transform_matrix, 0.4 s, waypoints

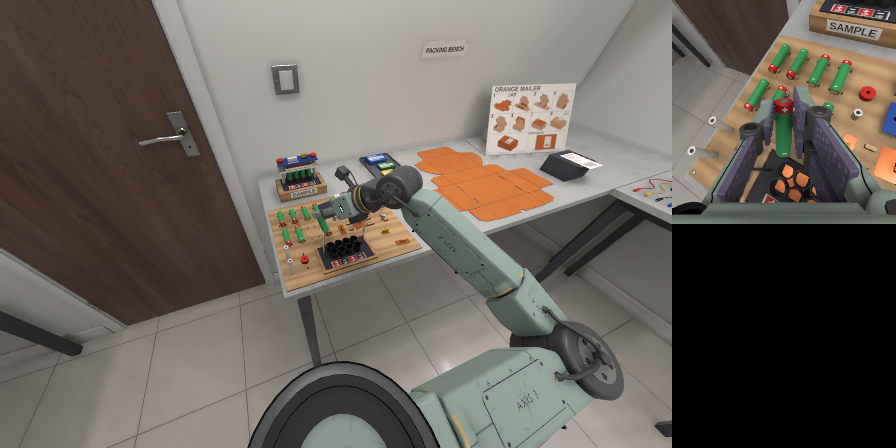R 692 79 115, 37 68 -63, 78 -60 -18, 17. Base. Head 4 44. Camera 238 6 517, 72 5 -70, 7 -100 0
matrix: 0.497 0.784 0.373 0.692 0.430 -0.595 0.679 0.079 0.754 -0.177 -0.632 0.115; gripper: 0.017
base: 0.000 0.000 0.000
head: 0.075 0.770

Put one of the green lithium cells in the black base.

matrix: 0.212 0.910 0.355 0.668 0.216 -0.398 0.891 0.055 0.953 -0.112 -0.282 0.132; gripper: 0.010
base: 0.000 0.000 0.001
head: 0.072 0.770
